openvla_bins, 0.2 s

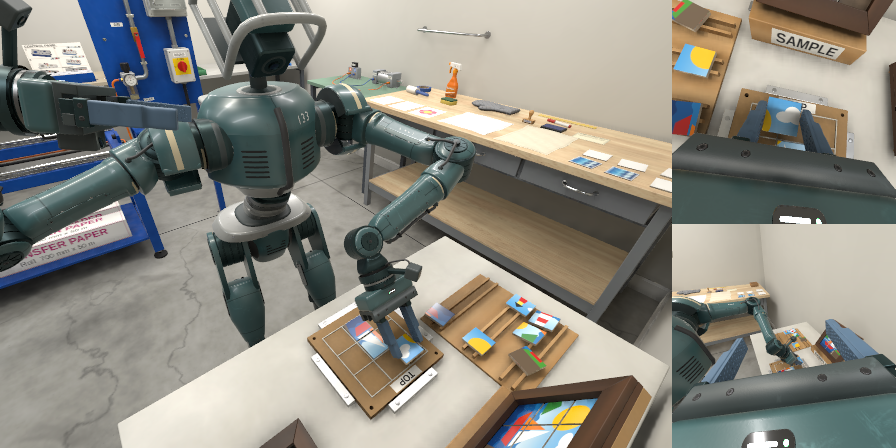R -189 -127 383, 95 1 30, 28 35 -90, 110. L 134 228 626, 40 92 -1, -80 34 -50, 47. Base. Camera 603, 1 -82 -57

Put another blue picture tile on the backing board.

128 128 128 128 128 128 255 113 140 128 128 128 128 103 128 128 128
